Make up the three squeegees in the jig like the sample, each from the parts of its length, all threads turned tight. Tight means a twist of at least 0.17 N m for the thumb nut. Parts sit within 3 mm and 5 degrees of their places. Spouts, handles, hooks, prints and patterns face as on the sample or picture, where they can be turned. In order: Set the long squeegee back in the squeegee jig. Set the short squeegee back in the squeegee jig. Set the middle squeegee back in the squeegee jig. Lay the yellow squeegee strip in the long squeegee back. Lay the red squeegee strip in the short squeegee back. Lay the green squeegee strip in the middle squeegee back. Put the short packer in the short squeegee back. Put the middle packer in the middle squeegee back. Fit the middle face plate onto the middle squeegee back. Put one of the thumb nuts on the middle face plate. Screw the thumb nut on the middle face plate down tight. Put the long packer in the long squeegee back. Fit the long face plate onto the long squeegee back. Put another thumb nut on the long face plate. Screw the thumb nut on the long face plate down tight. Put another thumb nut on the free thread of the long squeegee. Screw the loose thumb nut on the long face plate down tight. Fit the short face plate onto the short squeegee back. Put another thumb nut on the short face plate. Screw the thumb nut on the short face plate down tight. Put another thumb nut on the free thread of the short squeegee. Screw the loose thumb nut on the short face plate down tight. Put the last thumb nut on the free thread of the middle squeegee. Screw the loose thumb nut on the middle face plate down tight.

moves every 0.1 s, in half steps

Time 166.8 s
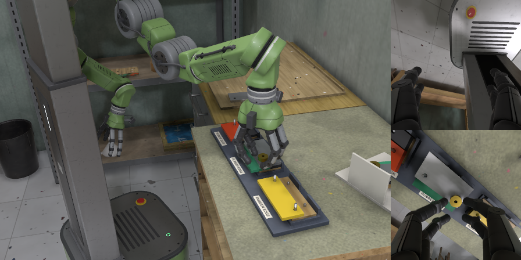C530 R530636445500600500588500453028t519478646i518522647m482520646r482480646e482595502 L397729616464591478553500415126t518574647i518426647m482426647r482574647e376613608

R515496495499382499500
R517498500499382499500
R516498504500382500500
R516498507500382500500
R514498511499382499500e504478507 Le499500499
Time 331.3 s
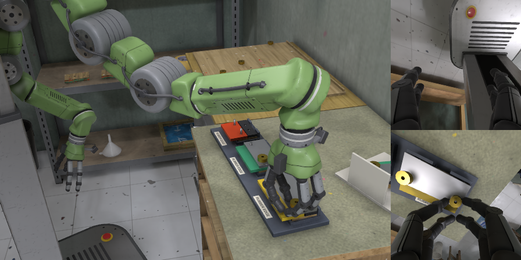C530 R539636405500600500571500429024t518480647i518520647m482508644r482490644e477588448 L368729562464591478553500415126t518574647i518426647m482426647r482574647e346615554

R508494494500420500500t500497500i500504500m500504500r500496500
R513494493499398499500t500499500i500502500m500506501r500494501
R515496495499386499500m500510502r500493502
R517498500500382500500m500509502r500493502
R516498504500384500500m500507502r500494502
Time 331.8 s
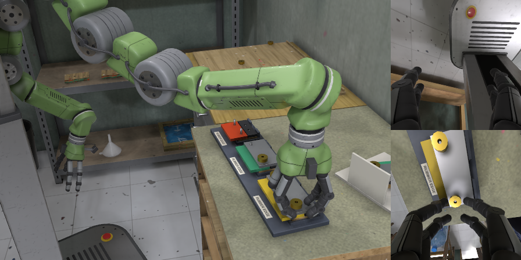C530 R544636404500600500599500515028t518478647i518522647m482518646r482482646e479584446 L368729562464591478553500415126t518574647i518426647m482426647r482574647e346615554

R516496507499384499500m500504501r500496501
R513498510499384499500
R510498512499382499500i500499499m500502500e507480504 Le500500500
R507498515500384500500r500499500e504482507
R505498518500384500500
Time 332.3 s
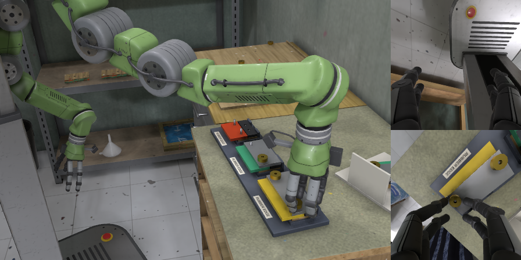C530 R547636407500600500537500593027t518478647i518521646m482521646r482479647e481579447 L368729562464591478553500415126t518574647i518426647m482426647r482574647e346615554

R502496518499384499500
R496498518499384499500
R493498519500382500500
R492498517499382501500
R488500516500382500500
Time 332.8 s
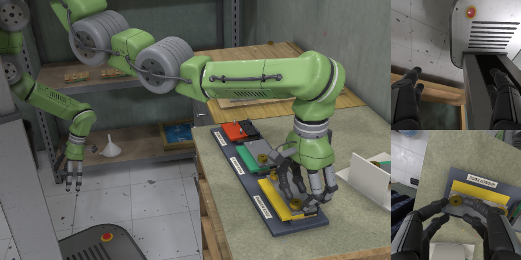C530 R546636411500600500438500578026t518478647i518521646m482521646r482479647e480579450 L368729562464591478553500415126t518574647i518426647m482426647r482574647e346614554

R485502513500388500500
R486502509500408500500
R489500506500432500500
R492500503500462500500
hold
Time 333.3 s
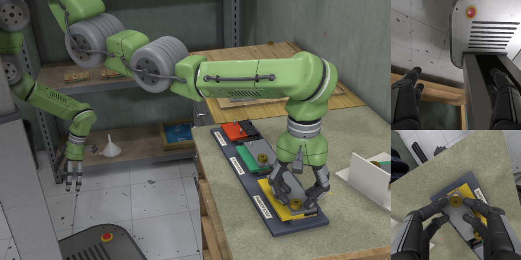C530 R544637413500600500404500528026t518478647i518521646m482521646r482479647e478579452 L368729562464591478553500415126t518574647i518426647m482426647r482574647e346614554

hold
hold
R497496500t500506499i500496500m500495500r500505500
hold
Rt500506500i500496500r500505500
R497498500500502500500t500499500i500501500m500495500r500505500
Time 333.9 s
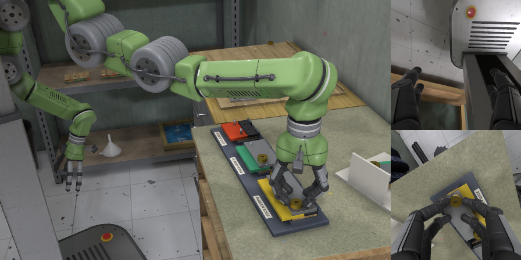C530 R544637413500600500404500528020t518483647i518519647m482517646r482483647e478579452 L368729562464591478553500415126t518574647i518426647m482426647r482574647e346614554

R497498500500506500500t500499500i500501500m500495500r500505500
R499498499500512500500t500505498i500494498m500495498r500505498
R501498499500528500500t500515495i500481493m500484493r500516493
R504496498500548500500t500523490i500470486m500475486r500526486
R507496496500566500500t500524488i500468483m500474485r500526484
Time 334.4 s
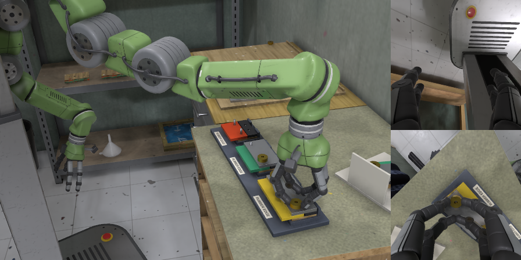C530 R545637412500600500411500546017t518484646i518517646m482506643r482495643e478579451 L368729562464591478553500415126t518574647i518426647m482426647r482574647e346614554

R508496494499578499500t500524488i500467483r500522487
R507496493499582499500
R505496491500584500500
R503496489500584500500
R503496489500582500500
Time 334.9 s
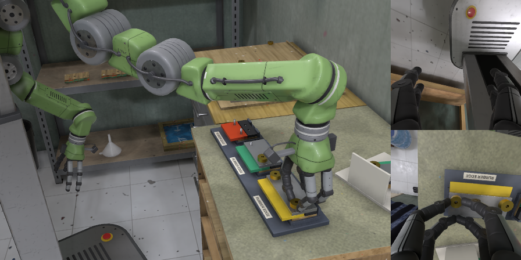C530 R547637410500600500471500596016t518485646i518517646m482505642r482495642e481579450 L368729562464591478553500415126t518574647i518426647m482426647r482574647e346614554

R500496492500568500500
R500496494499550499500
R497496497499528499500
hold
hold
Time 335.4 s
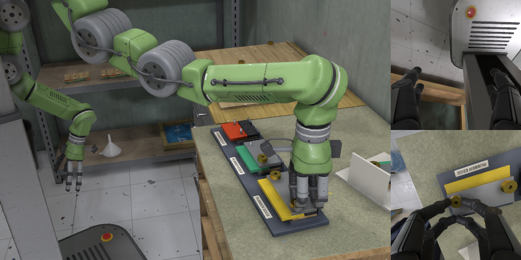C530 R547637408500600500502500600016t518485646i518517646m482505642r482495642e481580449 L368729562464591478553500415126t518574647i518426647m482426647r482574647e346614554

R499496501
R499496501500502500500
R499496499500514500500
R497496494500532500500
R496496493500556500500
R494496489500574500500
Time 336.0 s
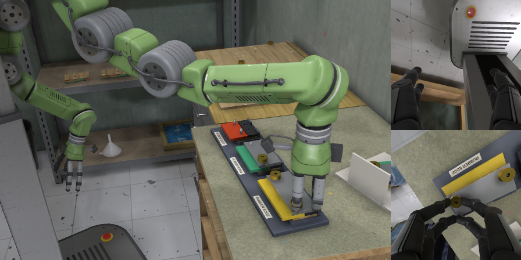C530 R547637407500600500530500595016t518485646i518517646m482505642r482495642e481580448 L368729562464591478553500415126t518574647i518426647m482426647r482574647e346614554

R491496489500586500500
R491496489500590500500
R491496492500576500500
R491496495500556500500
R494498497500530500500
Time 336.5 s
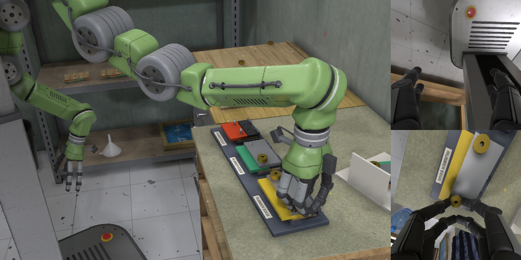C530 R545637405500600500581500559016t517485646i518517646m482505642r482495642e481581447 L368729562464591478553500415126t518574647i518426647m482426647r482574647e346614554

hold
R499496501
hold
R497496500500504500500
R494496500500522500500i499467483
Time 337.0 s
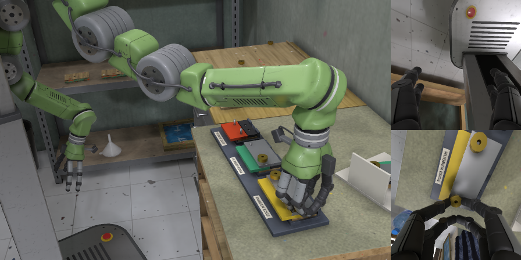C530 R545637405500600500583500556016t517485646i518517646m482505642r482495642e481581447 L368729562464591478553500415126t518574647i518426647m482426647r482574647e346614554

R493496499500538500500i499467483
R493498499501538499500i498467483
R493498499501530499500i498467483
R494498500500518500500t502524489i498467483
Ri498467483
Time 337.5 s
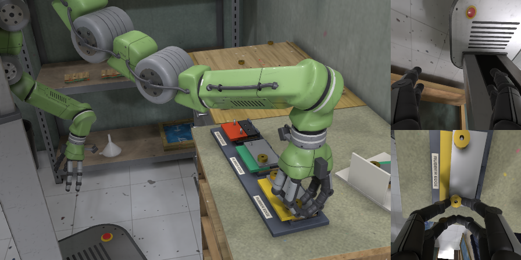C530 R544637404500600500594500535016t517485646i518517646m482505642r482495642e480583446 L368729562464591478553500415126t518574647i518426647m482426647r482574647e346614554

R499496501i498467483
Ri498467483
Ri498467483
Ri498467483
Ri498467483
R500494503i498467483
Ri497467483
Ri497467483
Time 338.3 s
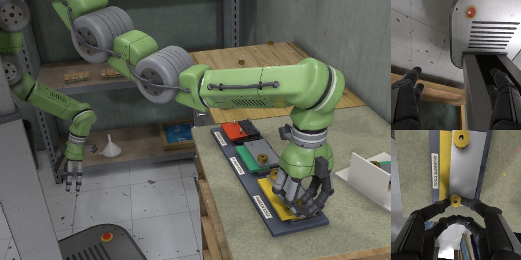C530 R544636404500600500594500535016t517484647i518517646m482505642r482495642e480582447 L368729562464591478553500415126t518574647i518426647m482426647r482574647e346614554

Ri497467483
Ri497467483m500479488
R496498502500508500500i497467483
R496498502500520500500i497468483
R494496500500524500500i497468483
R496496502501522499500i497468483
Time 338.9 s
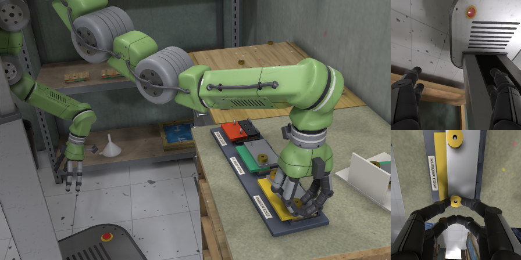C530 R544636404500600500597500524016t517484647i518517646m482505642r482495642e480583447 L368729562464591478553500415126t518574647i518426647m482426647r482574647e346614554

R496496502501516499500i497468483
Ri497468483
Ri497468483
Ri496468483
Ri496468483
R499496501500506500500i496468483r500520488
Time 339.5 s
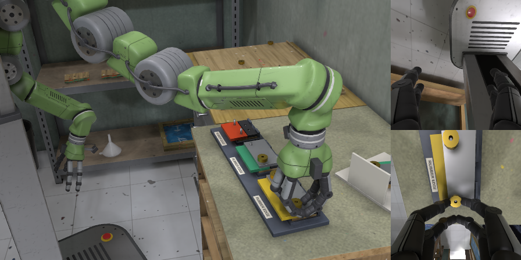C530 R543637404500600500598500520016t517484647i518517646m482505642r482495642e480583446 L368729562464591478553500415126t518574647i518426647m482426647r482574647e346614554

R496496502500514500500i496468483
R496496502500518500500i496468483
R496496502500516500500i496468483
R497498503500510500500i496468483
R497500506500506500500t501522489i496469484m500480489r500520489
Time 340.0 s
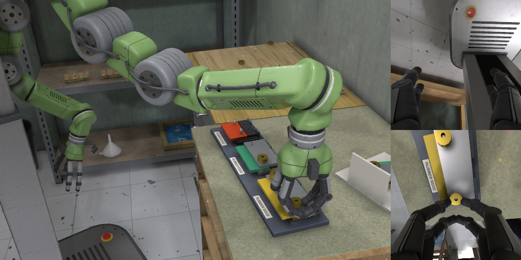C530 R543636403500600500600500509014t519486646i518516646m482505642r482495642e479583446 L368729562464591478553500415126t518574647i518426647m482426647r482574647e346614554

Ri496470485m500481489r500519489
Ri496471486m500481490r500519490
Rt500521490i496471486m500482490r500518490
Rt500511495i498485494m500490495r500510495
Rt501500500i500499500m500499500r500501500
Rt500499500i500501500m500501500r500499500
Rt500499500i500501500m500501500r500499500
Rt500499499i500502499m500502499r500498499
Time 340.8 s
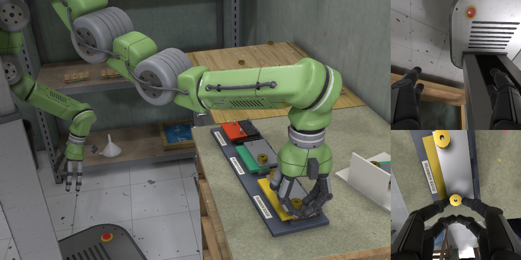C530 R543636404500600500600500509021t518482647i518519646m482508643r482493643e480583447 L368729562464591478553500415126t518574647i518426647m482426647r482574647e346614554

Rt500499499i500502499r500498499
Rt500495499i500507500m500510502r500489502
Rt500495499m500512503r500488503
Ri500504501m500512504r500488504
Rt500499500i500500501m500508502r500492502
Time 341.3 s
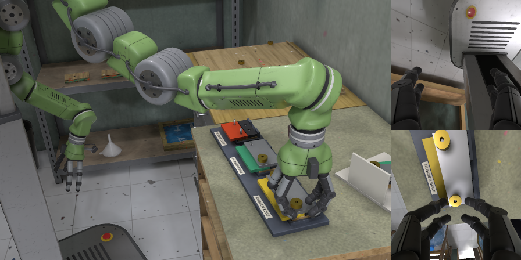C530 R543636404500600500600500509033t519476646i518525646m482519646r482481646e480583447 L368729562464591478553500415126t518574647i518426647m482426647r482574647e346614554

R496496502
R496492502
R497484500
R499474501m500501500r500499500
R499472501
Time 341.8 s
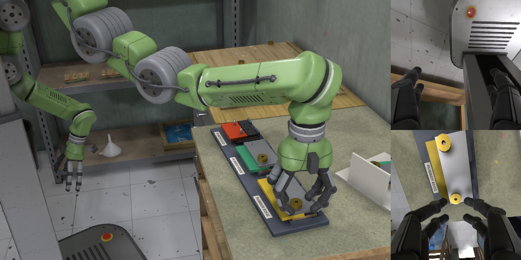C530 R543633404500600500600500509031t519477646i518523647m482522646r482477646e480583446 L368729562464591478553500415126t518574647i518426647m482426647r482574647e346614554

R499478501
R497486500
R497492500
hold
hold
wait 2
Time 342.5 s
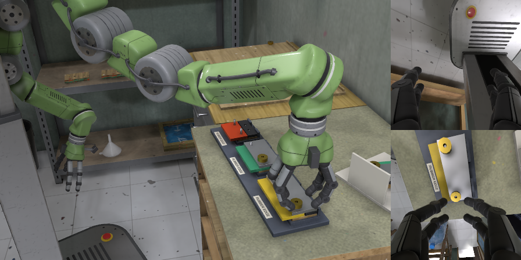C530 R543631404500600500600500509031t518477646i518523647m482523646r482477646e480582446 L368729562464591478553500415126t518574647i518426647m482426647r482574647e346614554

R496498507500496500500t500497500i500503499m500504500r500496500
R496498518500490500500t500491500i500509499m500509500r500491500
R494496541500476500500t500486500i500514499m500514500r500486500
R492492567500458500500t500483500i500518500m500517500r500483500
R488490599500438500500t500482500i500519500m500519500r500481500e474522556 Le500502500
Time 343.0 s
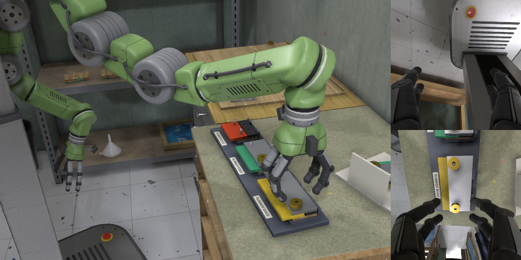C530 R542630414500600500595500531061t519461646i518538646m482538646r482462647e478585451 L368729562464591478553500415126t518574647i518426647m482426647r482574647e346614554

R486490625500424500500t500484500i500517500m500518500r500482500e469518567 Le500502500
R484492642500414500500m500512500r500488500
R484490648500408500500i500506500
R484492648501408501500
R484496648501408501500
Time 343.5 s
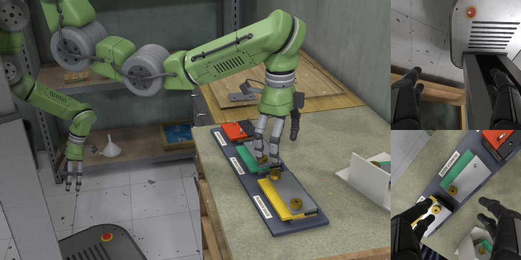C530 R539628450501600499546500589088t519448646i518552646m482552647r482448647e469589469 L368729562464591478553500415126t518574647i518426647m482426647r482574647e345615554

R485498649501406501500
R485498649500406503500
R484500650500406503500
R484504650501408501500
R485506649503408500500
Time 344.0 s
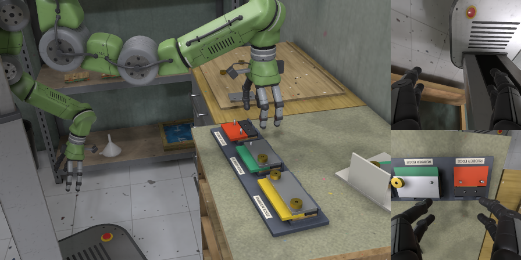C530 R535628489500600499465501594088t519448646i518552646m482552647r482448647e462588484 L368729562464591478553500415126t518574647i518426647m482426647r482574647e345615554

R484508648503408500500
R484510648501408501500
R484512648500408500500
R485512643501410499500
R485514638503414500500e510488554
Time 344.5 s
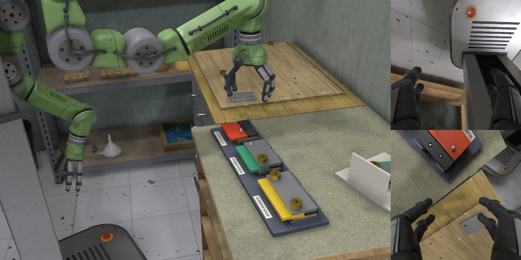C530 R532632526500600499408501539088t519448646i518552646m482552647r482448647e462587497 L368729562464591478553500415126t518574647i518426647m482426647r482574647e345615554

R487512623503424500500e513484551
R490510604501436499500
R492508578501452499500
R494504552503466500500
R496502530503480500500
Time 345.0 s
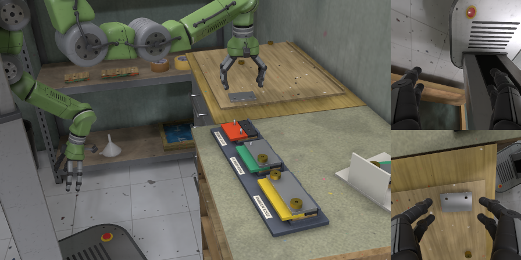C530 R530634548500600500400500492088t519448646i518552646m482552647r482448647e465584508 L368729563464591478553500415126t518574647i518426647m482426647r482574647e346614554

R497500511501492499500
hold
hold
R500500500500500500500
R500500500
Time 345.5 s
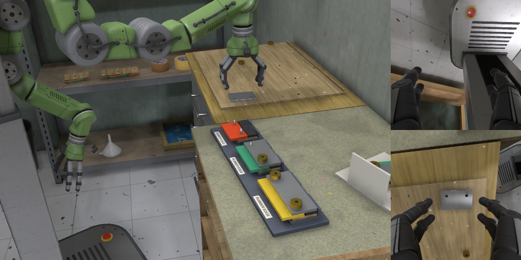C530 R530634549500600500400500490088t519448646i518552646m482552647r482448647e465584509 L368729562464591478553500415126t518574647i518426647m482426647r482574647e346614554

hold
hold
hold
R498498496
R498500496
hold
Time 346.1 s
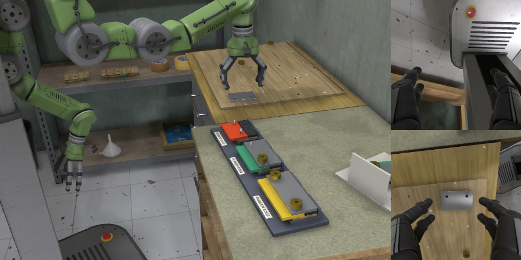C530 R530634549500600500400500490088t519448646i518552646m482552647r482448647e465584509 L368729562464591478553500415126t518574647i518426647m482426647r482574647e346614554

hold
hold
R497504497
R496512496
R494522494
R496530496
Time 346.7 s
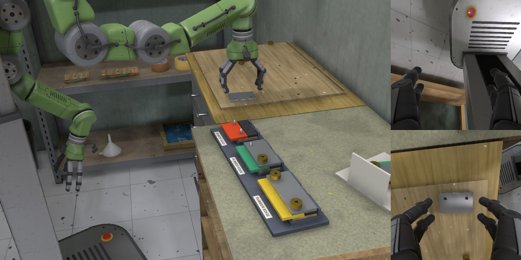C530 R529638548500600500400500490088t519448646i518552646m482552647r482448647e464585508 L368729562464591478553500415126t518574647i518426647m482426647r482574647e346614554

R497532497
R499530499
R499524499
R499518499
R500508500
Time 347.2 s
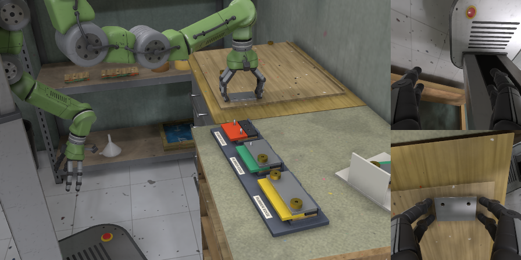C530 R529644548500600500400500490088t519448646i518552646m482553646r482448647e464589508 L368729562464591478553500415126t518574647i518426647m482426647r482574647e346614554

hold
hold
Rt500509500i500494500m500494500r500505500
Rt500515500i500488500m500488500r500511500
Ri500488500m500487500r500512500
Rt500496500i500499500m500493500r500512500
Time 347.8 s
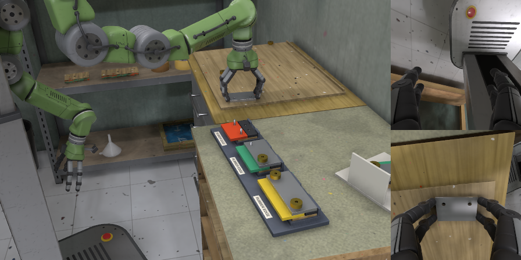C530 R529644548500600500400500490078t519455647i518549646m482548646r482454647e464589508 L368729562464591478553500415126t518574647i518426647m482426647r482574647e346614554

Rt500496500i500497500m500497500r500501500
Rt500501500i500491500m500491500r500506500
Rt500504500i500490500m500490500r500509500
Ri500490500
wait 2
R499496499
R497486497
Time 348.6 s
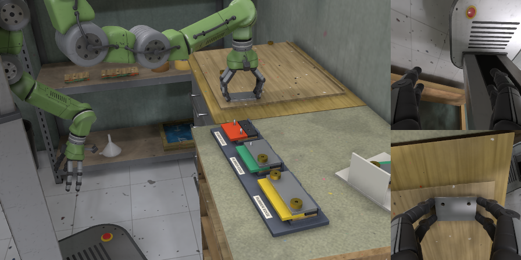C530 R529644548500600500400500490078t519453647i518547646m482547646r482453647e464589508 L368729562464591478553500415126t518574647i518426647m482426647r482574647e346614554

R499470499i500492500
R499454499m500493500
R497446494501504501500t500507499i500492499m500491499r500509499
R495446487501508501500t500507499i500492499m500492499r500508499
R497460483500512500500t500503500i500496500m500496500r500503500
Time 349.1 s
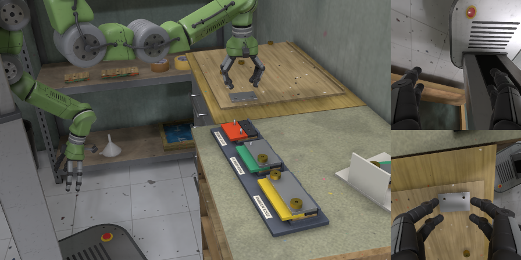C530 R529632547500600501400501494057t519462646i518534646m482534646r482467646e464585507 L368729562464591478553500415126t518574647i518426647m482426647r482574647e346614554

R498480487t500505501i500499501
Rt500502501i500498501m500498501r500501501
Rt500501500i500500501m500500501r500499500
Rt500502500r500499500
Rt500499500i500503500m500504500r500496500
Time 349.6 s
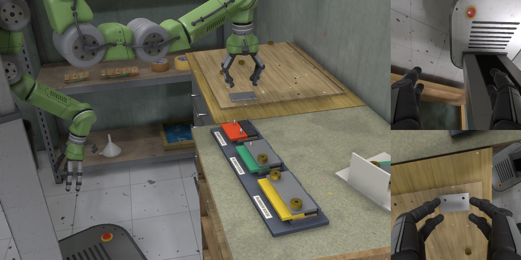C530 R529631546500600500400500497054t519464647i518534647m482534647r482466646e464584507 L368729562464591478553500415126t518574647i518426647m482426647r482574647e346614554

Rt500492500i500510500m500511500r500489500
R499500501500498500500t500485500i500517500m500517500r500483500
R500502503500496500500t500485500i500516500m500516500r500484500
R500506506500494500500
R502508507500494500500
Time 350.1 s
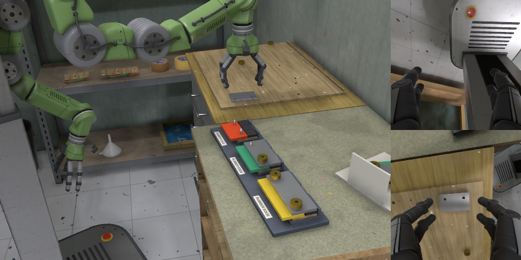C530 R529632547500600500400500494087t519448647i518551647m482551647r482449647e464584507 L368729562464591478553500415126t518574647i518426647m482426647r482574647e346614554

R502506507500492500500
R503506506
R502506504500494500500
R500506503
R499502501
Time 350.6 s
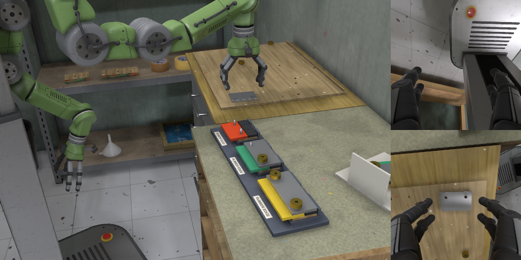C530 R530634548500600500401500489088t519448647i518552647m482552647r482448647e465584508 L368729562464591478553500415126t518574647i518426647m482426647r482574647e346614554

R499500501501498499500
hold
hold
R499506499
R497514497500502500500
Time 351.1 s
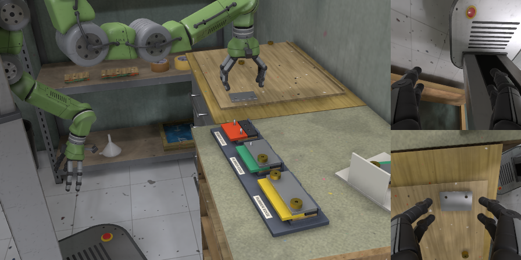C530 R530635548500600500401500488088t519448647i518552647m482552647r482448647e465584508 L368729562464591478553500415126t518574647i518426647m482426647r482574647e346614554

R497524497
R499530499500500500500
R497534500
R499532499
R499526499
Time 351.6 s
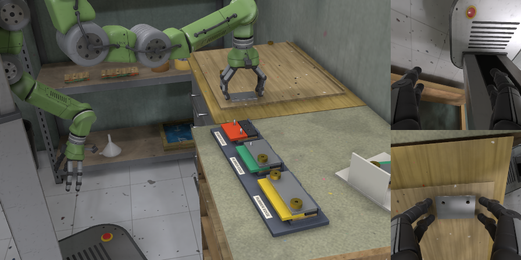C530 R530643548500600500401500488088t519448647i518552647m482552647r482448647e465588508 L368729562464591478553500415126t518574647i518426647m482426647r482574647e346614554

R499516499
R500506500
R497504500
hold
Rr500499500
Rt500506500i500497500m500497500r500503500
Rt500512500i500492500m500492500r500508500
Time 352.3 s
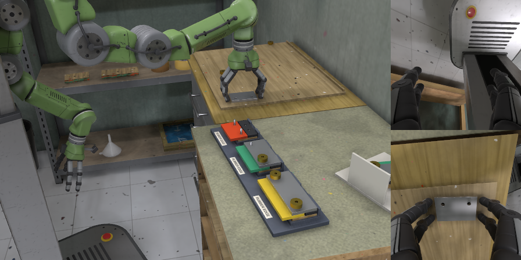C530 R530644548500600500401500488088t519449647i518553647m482552647r482448647e465589508 L368729562464591478553500415126t518574647i518426647m482426647r482574647e346614554

Rt500512500i500488500m500488500r500512500
Rt500496500i500488500m500488500r500512500
Ri500500501m500501500r500512500
Rt500498499i500496500m500496500r500504500
Rt500505500i500490500m500490500r500510500
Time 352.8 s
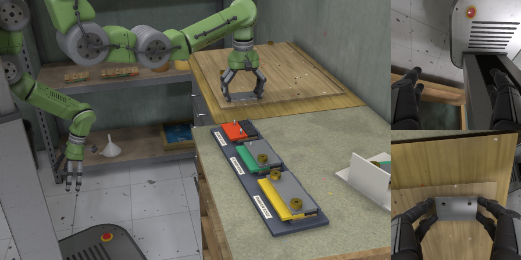C530 R530644549500600500401500488083t519450647i518549647m482549646r482455647e465589508 L368729562464591478553500415126t518574647i518426647m482426647r482574647e346614554

R497504497t500508500i500487500m500487500r500512500
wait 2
Ri500489500r500512499
hold
R499502499
hold
R499500499
R497498497
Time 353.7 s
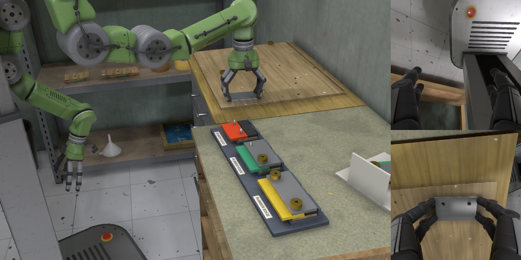C530 R530644549500600500401500488078t519454647i518547647m482547647r482454646e465589508 L368729562464591478553500415126t518574647i518426647m482426647r482574647e346614554

R497494497
R499490499
R499486499i500490500r500513500
R499488499t500503500i500494500m500493500r500508500
R499490499t500505499i500493499m500492499r500509499
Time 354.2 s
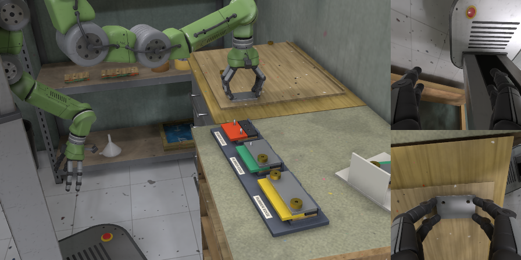C530 R530642548500600500401500488067t519457647i518540647m482541647r482460647e465588508 L368729562464591478553500415126t518574647i518426647m482426647r482574647e346614554

Ri500493499m500491499r500510499
Rm500491499
Rt500502500
hold
hold
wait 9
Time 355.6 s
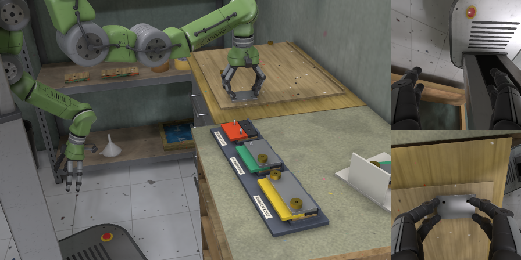C530 R530642548500600500401500488055t519462646i518534646m482541647r482460647e465588508 L368729562464591478553500415126t518574647i518426647m482426647r482574647e346614554

R499488499
R499478499
R499464499
R499458499
R497460500
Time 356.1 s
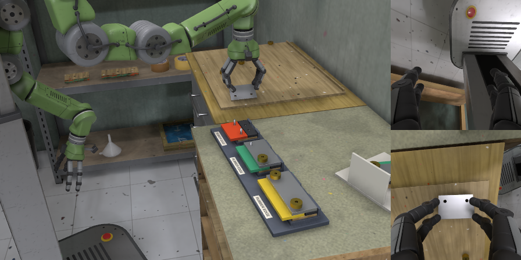C530 R530637548500600500401500488055t519462646i518533646m482541647r482461647e465585508 L368729562464591478553500415126t518574647i518426647m482426647r482574647e346614554

R499470499
R499484499
R499492499
hold
hold
